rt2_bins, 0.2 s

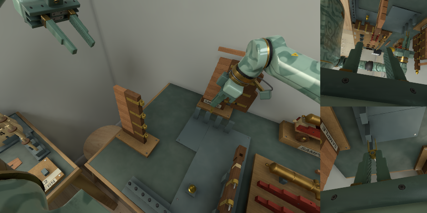R 601 38 137, 1 31 -95, -100 0 -1, 10. L 386 371 357, -5 -70 -71, 100 -7 0, 40. Base. Camera 181 40 486, 62 34 -71, 48 -88 0

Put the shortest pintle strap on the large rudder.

0 111 116 133 127 129 167 254 128 128 128 128 128 128 163 128 128 128
